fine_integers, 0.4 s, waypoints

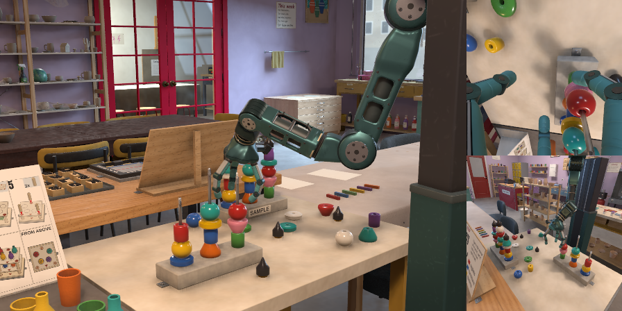R 410 283 170, 14 14 -98, -95 31 -9, 88, tips 0 -52 152, 44 26 152, -46 27 152. Base. Camera -886 930 549, 88 -44 -19, -45 -89 -1
41015,28265,16950,-17386,23787,381,8767,0,-5200,15209,4443,2565,15226,-4600,2656,15240,0,0,0

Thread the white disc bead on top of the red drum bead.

51655,18402,13308,-15962,25825,-24,8888,0,-5224,15210,4506,2624,15239,-4638,2658,15237,-6,-1,2
